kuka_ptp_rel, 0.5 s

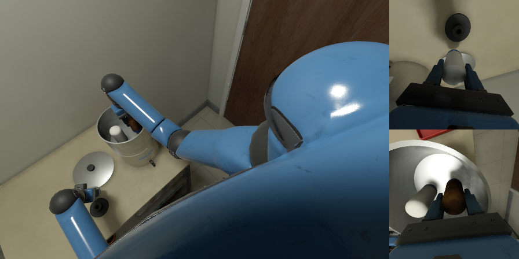R joints -14 33 77 0 -110 -168, 603 -81 271, 0 0 -100, 4 -100 0, 48. L joints 3 -7 108 0 -81 -30, 465 236 153, 34 2 -94, 43 89 18, 49. Torso joints 819. Base. Head -37 60. Camera 84 -40 948, 40 -30 -87, -61 -80 0

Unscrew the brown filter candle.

R: PTP_REL {A1 0.03, A2 -6.97, A3 21.13, A4 0.08, A5 -2.21, A6 4.43}
R: GRIP(37.5)
L: PTP_REL {A1 -4.99, A2 3.53, A3 7.95, A4 -0.08, A5 -7.69, A6 37.04}
L: GRIP(37.7)
